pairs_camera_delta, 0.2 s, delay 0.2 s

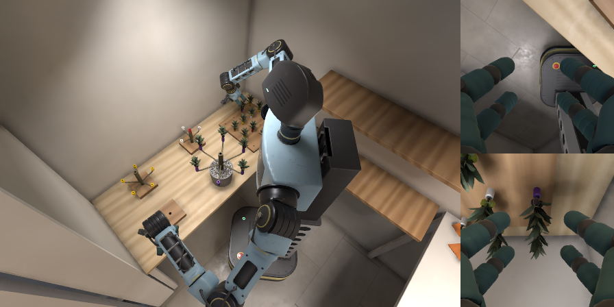R 45 -312 1485, 29 25 92, -71 -59 38, 46, tips 18 -31 131, 19 31 131, -19 31 131, -19 -31 131. L -233 346 977, -1 56 83, 11 -83 55, 39, tips 19 27 131, 19 -28 131, -19 -28 131, -19 28 131. Base. Camera 1201, 1 -56 -83

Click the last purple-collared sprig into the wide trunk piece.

R: position x=+25 y=+0 z=+44 rotation rx=-0.1 ry=+0.1 rz=+0.0 grip=+1 thumb thumb_x=+0 thumb_y=+0 thumb_z=+0 index index_x=+0 index_y=+0 index_z=+0 middle middle_x=+0 middle_y=+0 middle_z=+0 ring ring_x=+0 ring_y=+0 ring_z=+0 | L: position x=+0 y=+0 z=+0 grip=+1 thumb thumb_x=+0 thumb_y=+0 thumb_z=+0 index index_x=+0 index_y=+0 index_z=+1 middle middle_x=+0 middle_y=+0 middle_z=+1 ring ring_x=+0 ring_y=+0 ring_z=+0 | base forward=+0 left=+0 turn_left=+0.0
